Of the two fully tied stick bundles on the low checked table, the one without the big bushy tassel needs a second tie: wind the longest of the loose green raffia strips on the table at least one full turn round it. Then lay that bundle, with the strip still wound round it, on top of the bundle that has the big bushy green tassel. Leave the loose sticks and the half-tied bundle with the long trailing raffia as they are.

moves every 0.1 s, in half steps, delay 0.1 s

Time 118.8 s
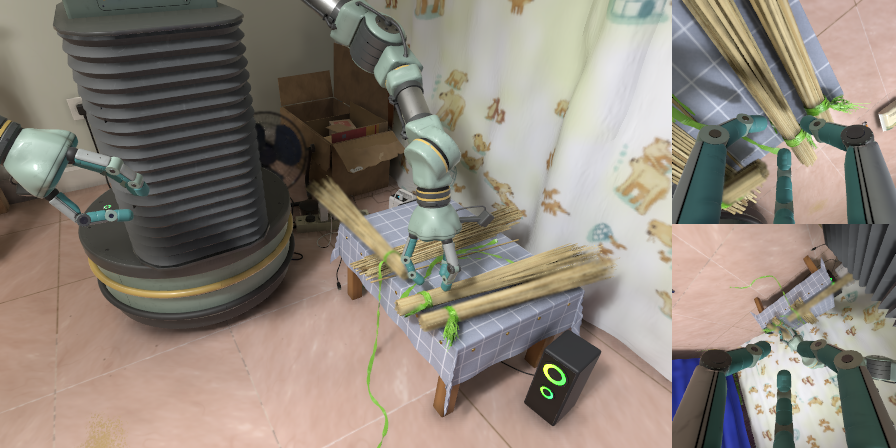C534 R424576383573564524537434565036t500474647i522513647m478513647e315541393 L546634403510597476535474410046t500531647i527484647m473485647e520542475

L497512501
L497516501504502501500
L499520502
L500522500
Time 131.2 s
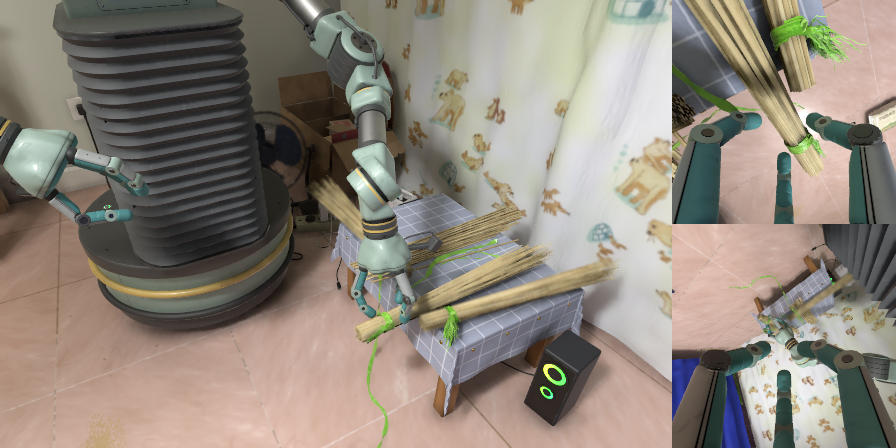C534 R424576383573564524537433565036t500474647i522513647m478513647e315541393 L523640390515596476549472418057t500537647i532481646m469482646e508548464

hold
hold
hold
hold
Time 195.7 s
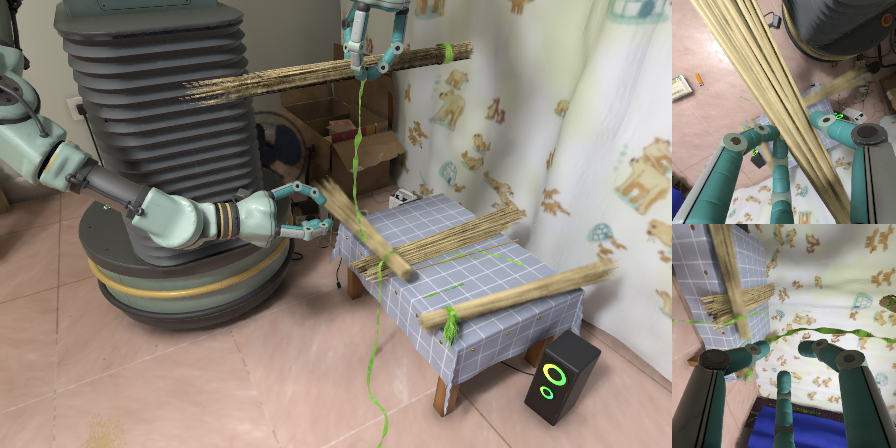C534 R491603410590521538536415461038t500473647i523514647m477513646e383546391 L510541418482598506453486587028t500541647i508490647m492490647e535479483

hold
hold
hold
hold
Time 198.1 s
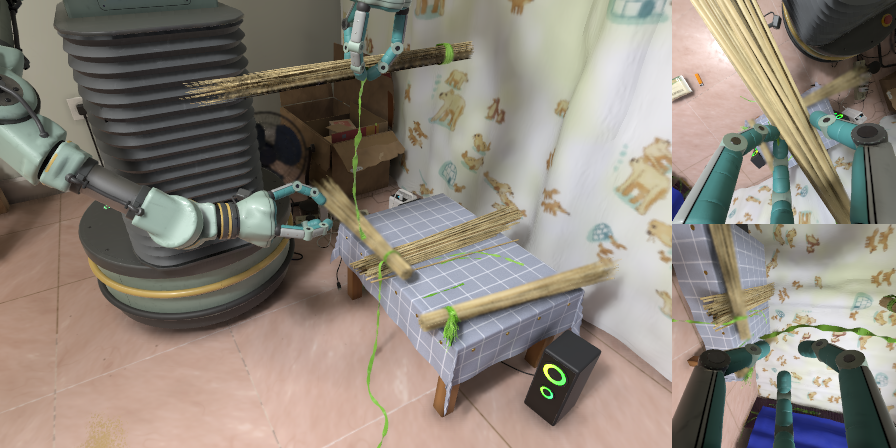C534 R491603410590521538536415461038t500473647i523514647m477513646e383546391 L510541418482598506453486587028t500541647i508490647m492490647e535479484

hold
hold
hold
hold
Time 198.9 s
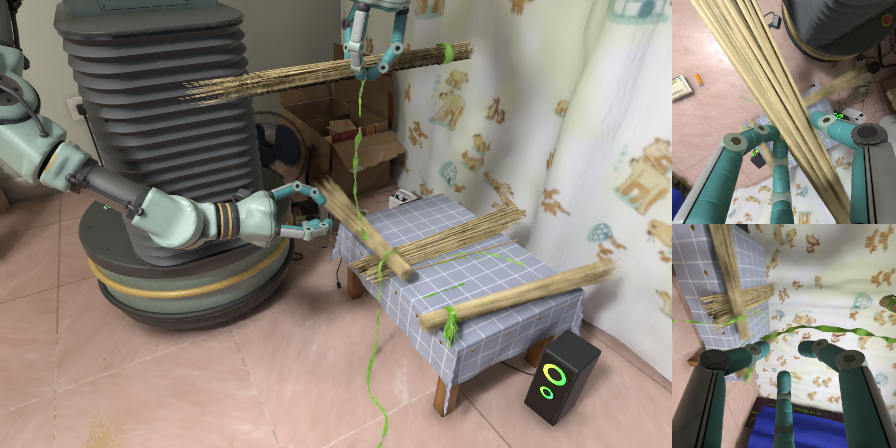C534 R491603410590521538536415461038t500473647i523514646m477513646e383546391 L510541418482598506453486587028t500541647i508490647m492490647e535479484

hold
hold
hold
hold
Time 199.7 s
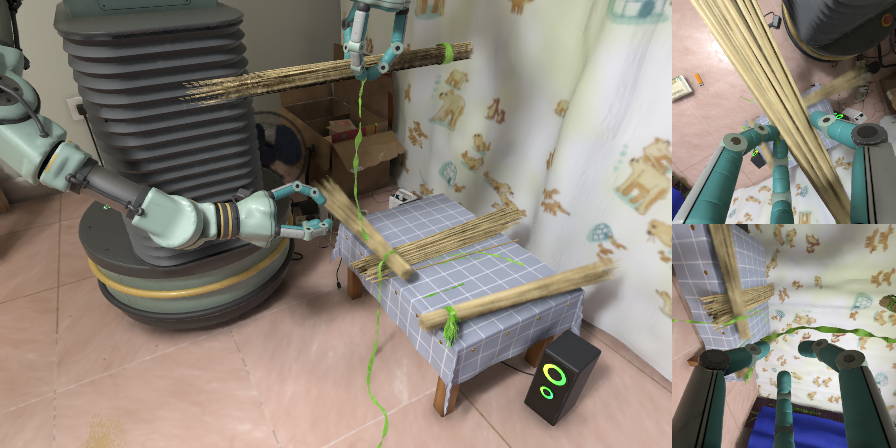C534 R491603410590521538536415461038t500473647i523514646m477513646e383546391 L510541418482598506453486587028t500541647i508490647m492490647e535479484

hold
hold
hold
hold
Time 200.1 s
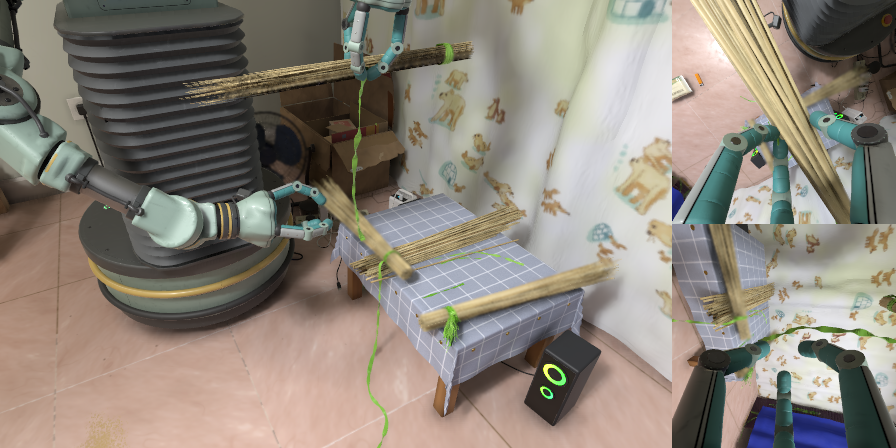C534 R491603410590521538536415461038t500473647i523514647m477513646e383546391 L510541418482598506453486587028t500541647i508490647m492490647e535479484

hold
hold
hold
hold
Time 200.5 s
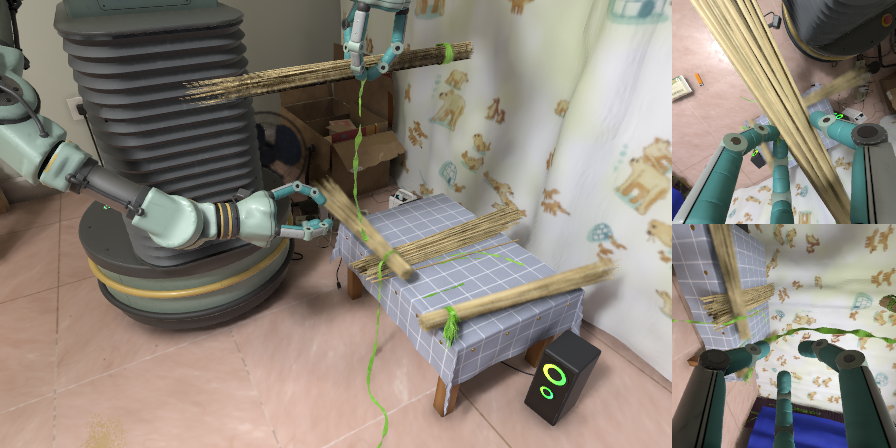C534 R491603410590521538536415461038t500473647i523514647m477513646e383546391 L510541418482598506453486587028t500541647i508490647m492490647e535479484

hold
hold
hold
hold
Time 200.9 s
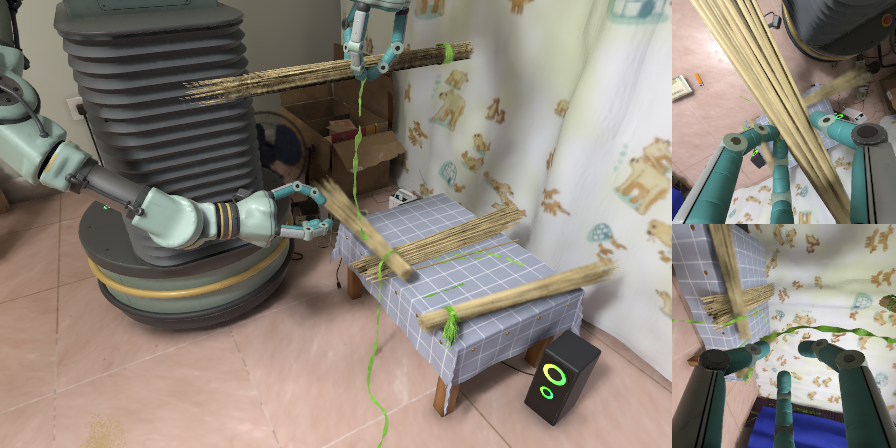C534 R491603410590521538536415461038t500473647i523514647m477513646e383546391 L510541418482598506453486587028t500541647i508490647m492490647e535479484

hold
hold
hold
hold
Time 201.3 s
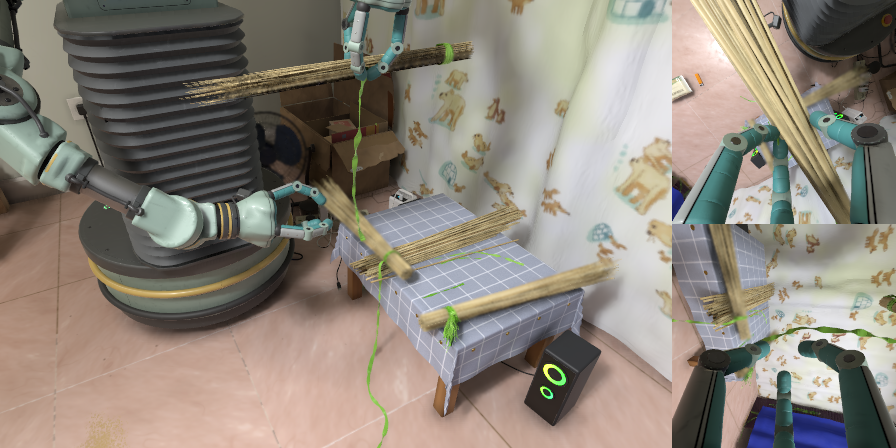C534 R491603410590521538536415461038t500473647i523514647m477513646e383546391 L510541418482598506453486587028t500541647i508490647m492490647e535479484

hold
hold
hold
hold
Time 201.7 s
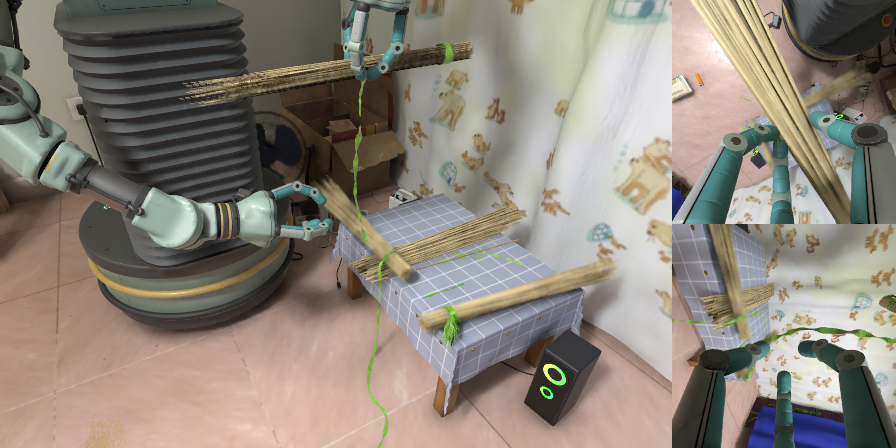C534 R491603410590521538536415461038t500473647i523514647m477513646e383546391 L510541418482598506453486587028t500541647i508490647m492490647e535479484

hold
hold
hold
hold
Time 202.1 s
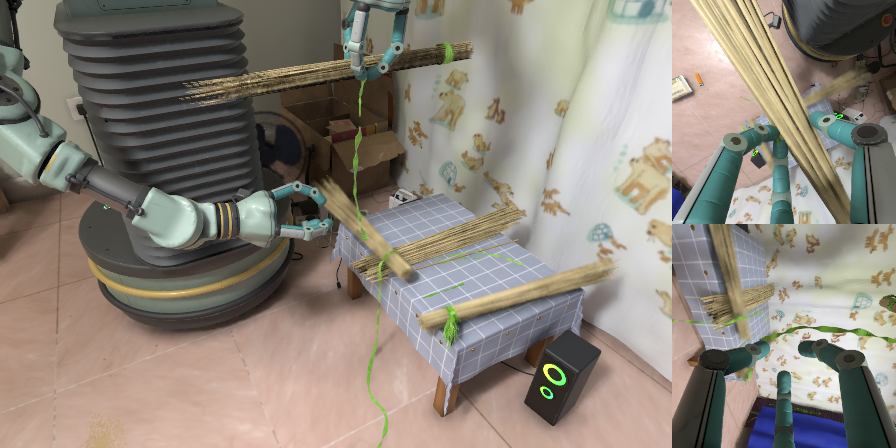C534 R491603410590521538536415461038t500473647i523514647m477513646e383546391 L510541418482598506453486587028t500541647i508490647m492490647e535479484

hold
hold
hold
hold
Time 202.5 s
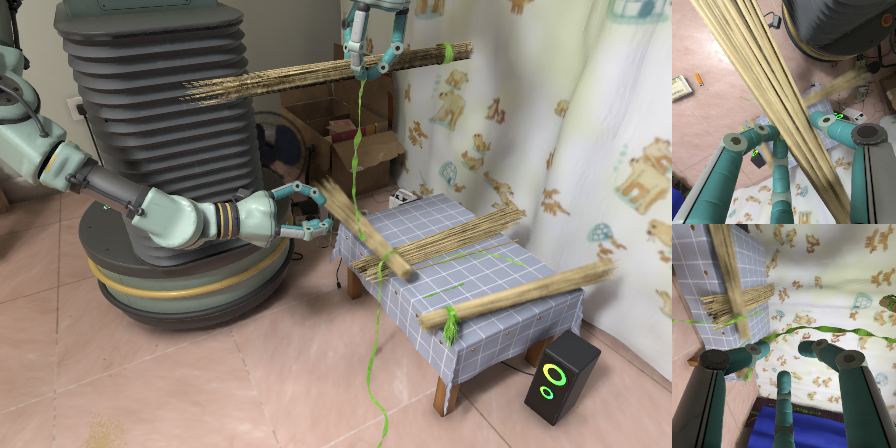C534 R491603410590521538536415461038t500473647i523514647m477513646e383546391 L510541418482598506453486587028t500541647i508490647m492490647e535479484

hold
hold
hold
hold
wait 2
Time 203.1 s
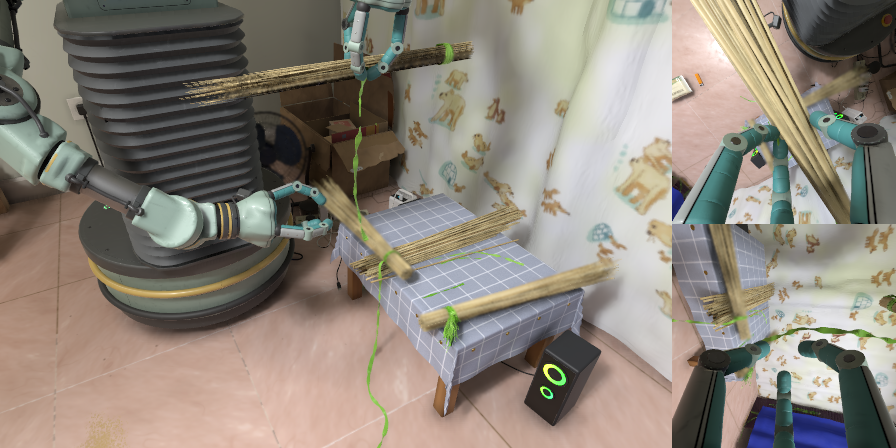C534 R491603410590521538536415461038t500473647i523514647m477513646e383546391 L510541418482598506453486587028t500541647i508490647m492490647e535479484

hold
R504498501513502504500
R511498504526506511500
R523498508546510520500
R530500510559514526500
R536500512570516530500
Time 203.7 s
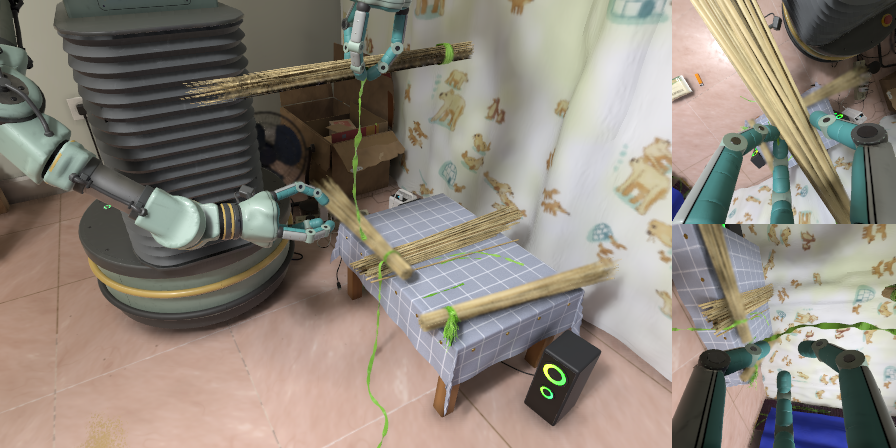C534 R492603410590520539539422451038t500473647i523514646m477513646e385545391 L510541418482598506453486587028t500541647i508490647m492490647e535479484

R538502513570516530500
R545504517554514522500
R550506521533508513500
R549506523
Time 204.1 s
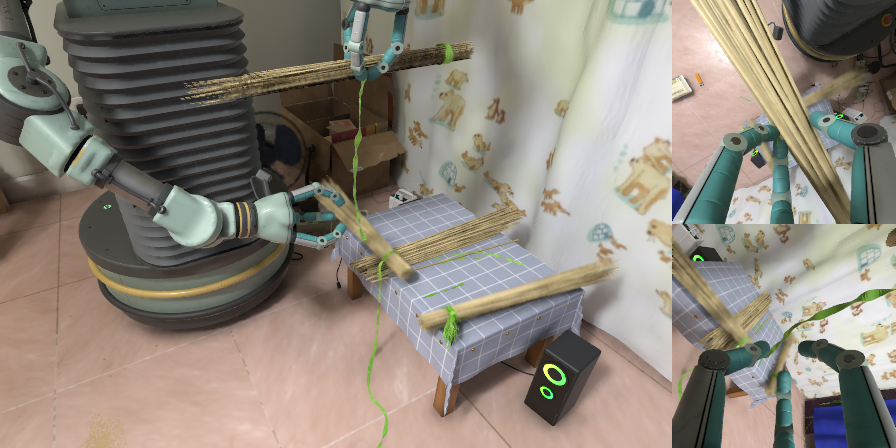C534 R498604412590521539544452424038t500473647i523514647m477513646e393545394 L510541418482598506453486587028t500541647i508490647m492490647e535479484

R542506520506502502500
R533504515
R521502511
R513500506
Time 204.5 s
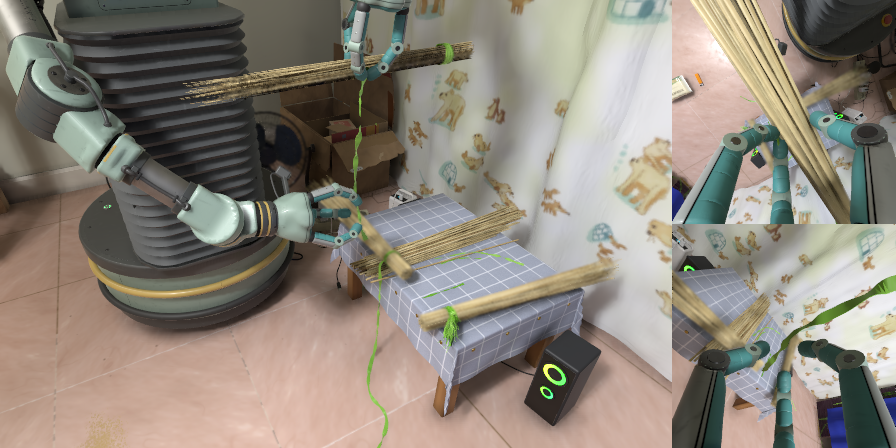C534 R506605415590520539544458420038t500473647i523514647m477513646e400546401 L510541418482598506453486587028t500541647i508490647m492490647e535479483

hold
hold
hold
Rt500505500i497498500m503498500
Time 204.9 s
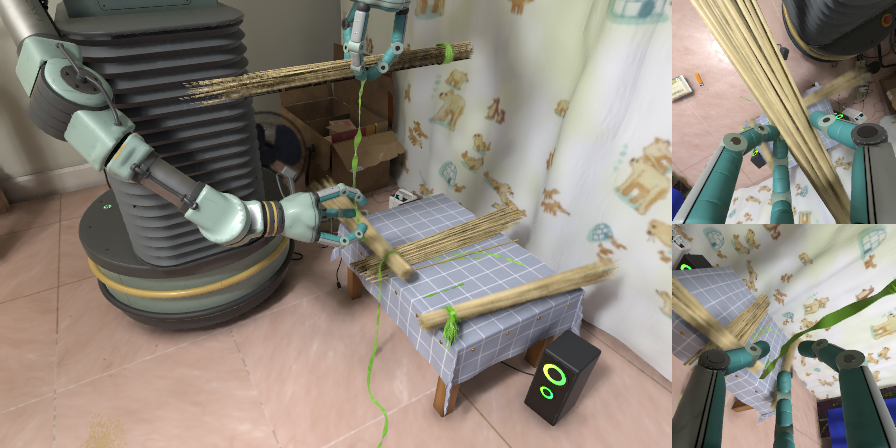C534 R508606416590520538543458420038t500473647i523514647m477513646e402547403 L510541418482598506453486587028t500541647i508490647m492490647e535479483

Ri496498500m504498500
Rt500505500i496498500m504498500
Rt500505500i496497500m504498500
Rt500505500i496497500m504498500
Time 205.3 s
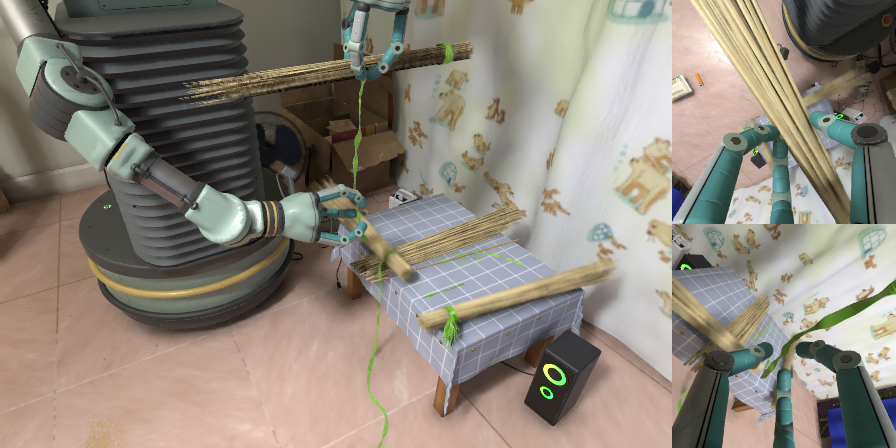C534 R508606416590520538543458420030t500478647i520512647m480512646e402547403 L510541418482598506453486587028t500541647i508490647m492490647e535479483

Rt500505500i496497500m504498500
Rt500505500i496498500m504497500
Rt500505500i496498500m504497500
Rt500505500i496498500m504497500
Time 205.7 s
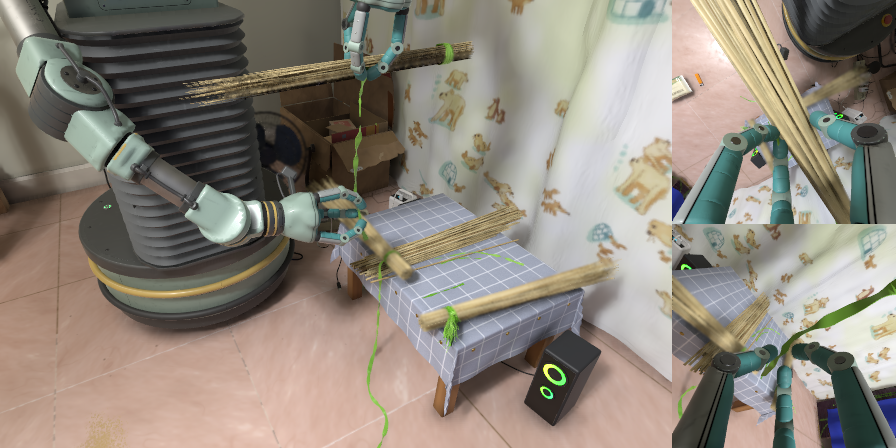C534 R508606416590520538543458420019t500484647i516509647m484509647e402547403 L510541418482598506453486587028t500541647i508490647m492490647e535479483

Rt500505500i496498500m504498500
Rt500505500i495497500m504498500
Rt500505500i495497500m505498500
Rt500505500i495497500m505497500
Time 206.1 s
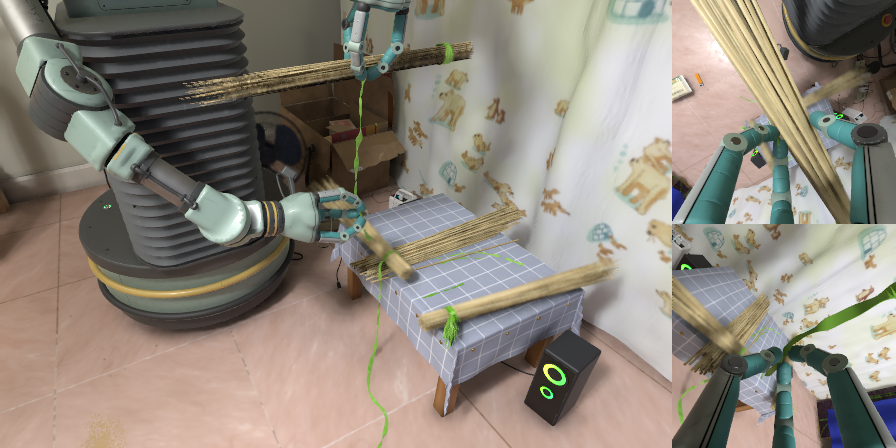C534 R508606416590520538543458420009t500490647i512507647m489507647e402547403 L510541418482598506453486587028t500541647i508490647m492490647e535479483

Rt500506500i495497500m505497500
Rt500507499i494496499m505497500
Rt500507499i493495499m505497500
Ri493495499m506496499
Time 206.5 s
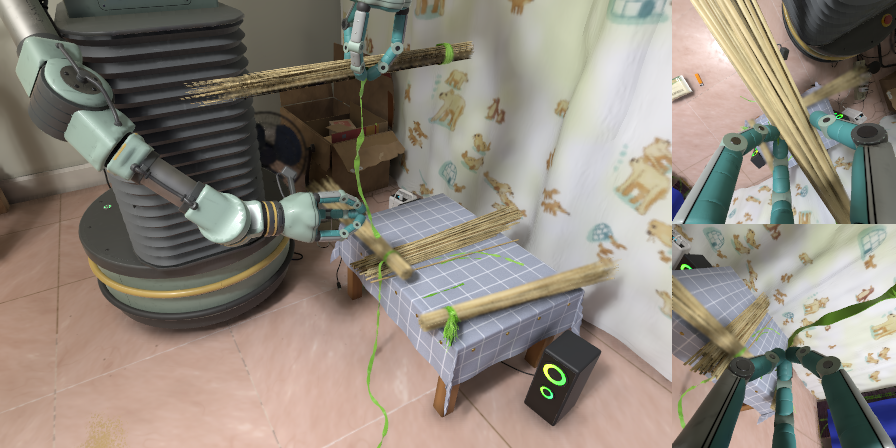C534 R508606416590520538543458420000t500494648i508505648m493505648e402547403 L510541418482598506453486587028t500541647i508490647m492490647e535479483

Rt500505498i495497498m504497498
Rt500518490i479488486m520487486
Rt500502497i497497497m503497497
Rt500537470i459475455m541476456
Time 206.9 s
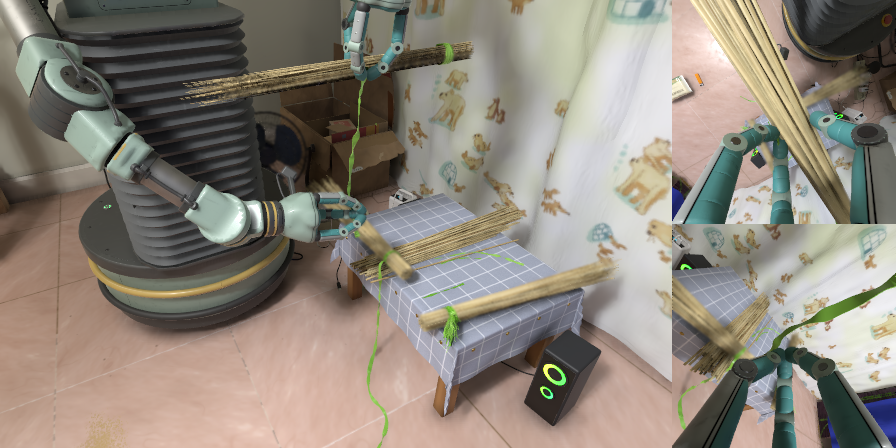C534 R508606416590520538543458420000t500495649i506504649m494504649e402547403 L510541418482598506453486587028t500541647i508490647m492490647e535479483

hold
Rt500537472i460476456m540476457
Rm539476458
Rt500535473
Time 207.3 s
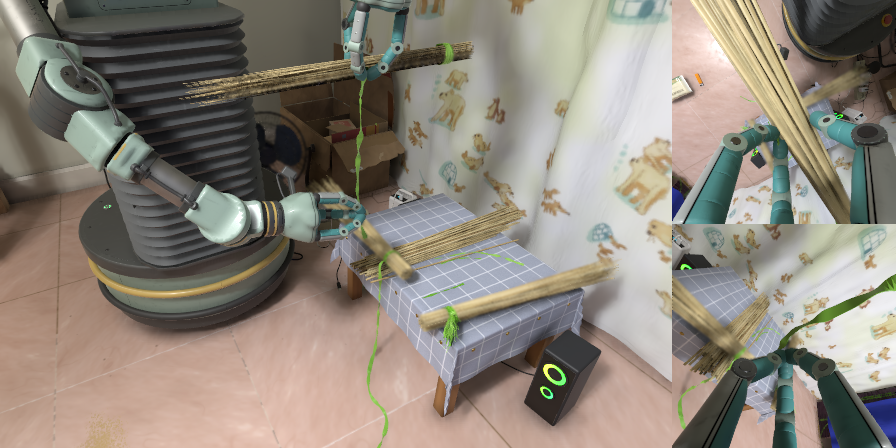C534 R508606416590520538543458420000t500496647i505504648m496505648e402547403 L510541418482598506453486587028t500541647i508490647m492490647e535479483

Rt500535472
hold
hold
Rt500499499i499498498m501498499
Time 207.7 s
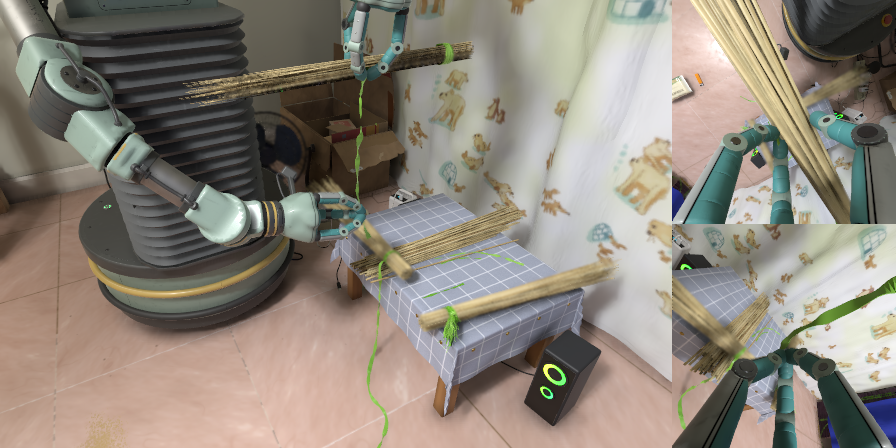C534 R508606416590520538543458420000t500497647i505504648m496505648e402547403 L510541418482598506453486587028t500541647i508490647m492490647e535479483

Rt500498499i499499499m500498499
Rm500499499
Rt500509494i487493492m512493492
Rt500508495i489494493m511494493
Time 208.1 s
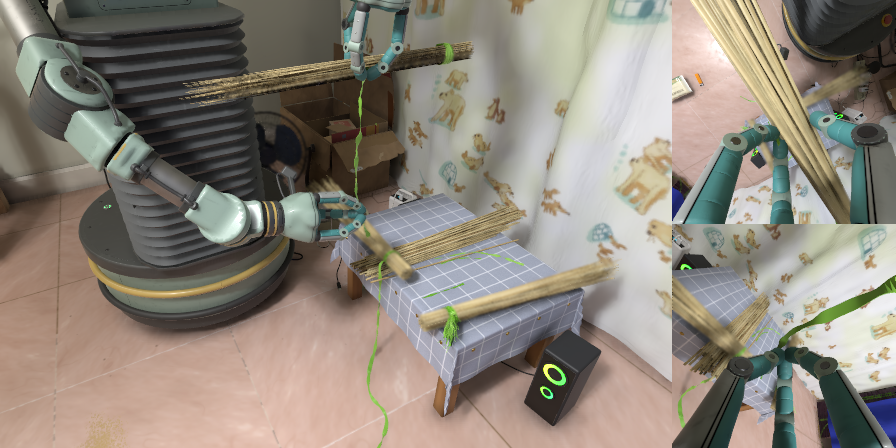C534 R508606416590520538543458420000t500493648i507505648m493505648e402547403 L510541418482598506453486587028t500541647i508490647m492490647e535479483

Rt500505498i493497496m506496497
Rt500504498m506497497
Rt500504498
hold
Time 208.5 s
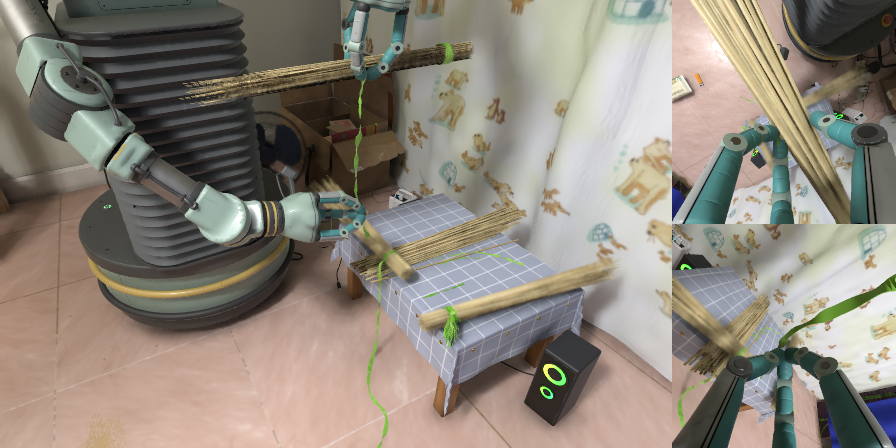C534 R508606416590520538543458420000t500493647i506504648m494504648e402547403 L510541418482598506453486587028t500541647i508490647m492490647e535479483

Ri494497497m506497497
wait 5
Rm505497497
hold
hold
Rt500502498i496498497m503498497
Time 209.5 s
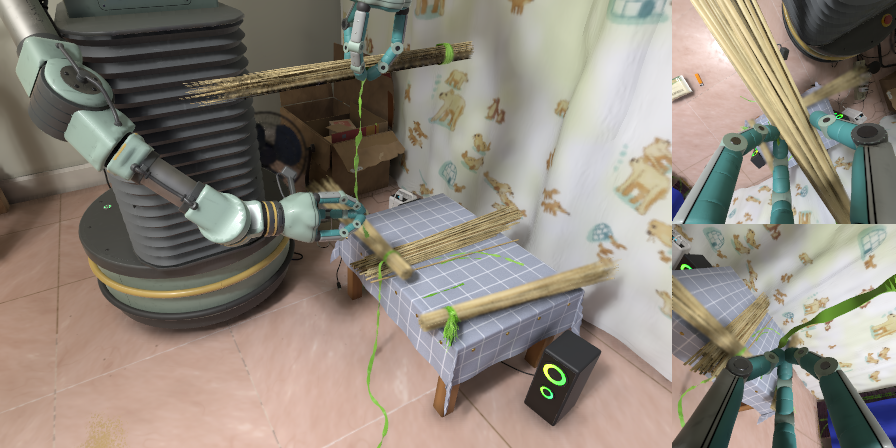C534 R508606416590520538543458420000t500493647i507504648m494505647e402547403 L510541418482598506453486587028t500541647i508490647m492490647e535479483

Rt500494499i504502498m496502499
R499496502t500485500i512507499m488507500
Rt500483500i514508500m486508500
hold
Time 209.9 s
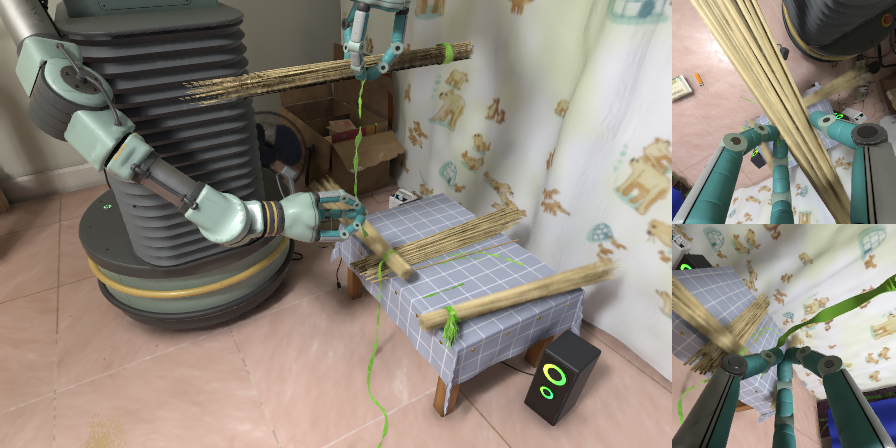C534 R508606416590520538543458420007t500488646i510506646m490506646e402547403 L510541418482598506453486587028t500541647i508490647m492490647e535479483

Rt500495500
Ri502501500m498501500
hold
Rt500501500
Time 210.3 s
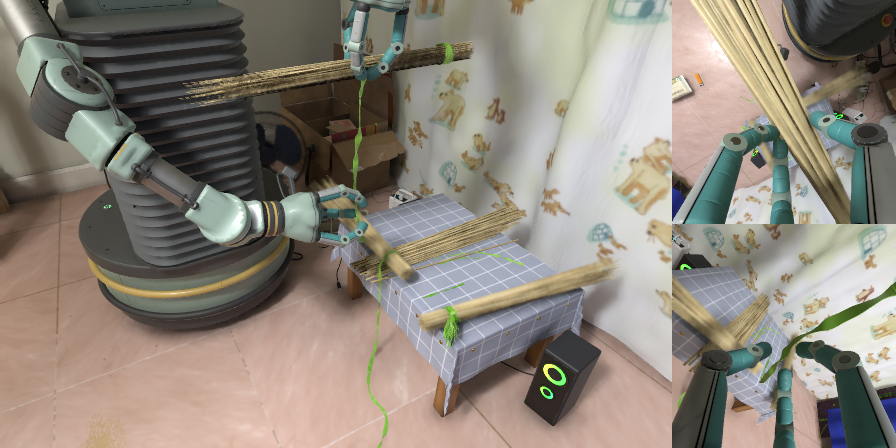C534 R508606416590520538543458420032t500476646i521512647m480513647e402547403 L510541418482598506453486587028t500541647i508490647m492490647e535479483

R499496502m500499500
Rt500501500i499499500m501499500
R501496503
R501496503
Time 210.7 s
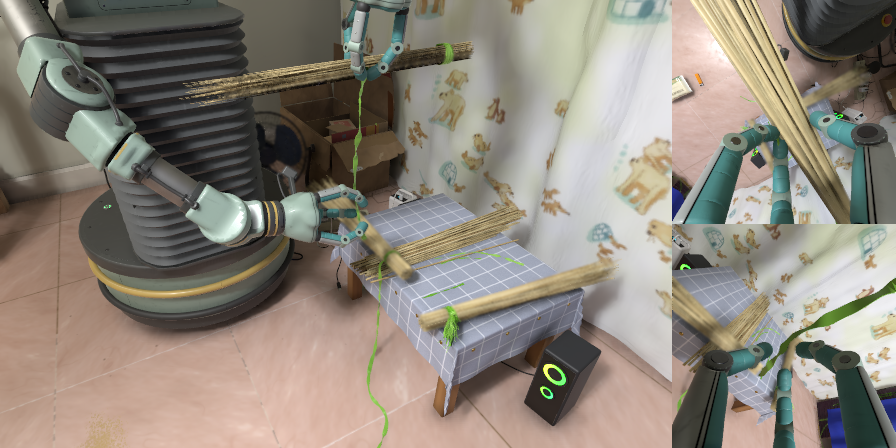C534 R508606416590520538543458420031t500477646i520512647m480512647e403547403 L510541418482598506453486587028t500541647i508490647m492490647e535479483

R502496501
R502496501
hold
hold
